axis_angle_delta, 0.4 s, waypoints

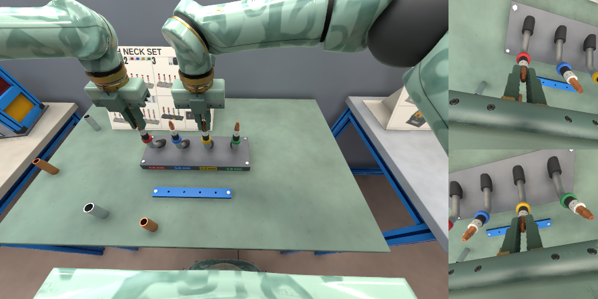R 474 64 192, 0 0 -100, 3 -100 0, 10. L 473 244 194, 0 0 -100, 2 -100 0, 12. Base. Camera 163 2 507, 59 1 -81, 2 -100 0

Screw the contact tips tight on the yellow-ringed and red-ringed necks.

right position: 0.1 0.0 0.0; rotation: 0.00 -0.01 -1.00 54.6; gripper: 0.0
left position: 0.0 0.0 0.0; rotation: 0.00 0.00 -1.00 54.6; gripper: 0.0
base: 0.0 0.0 0.0
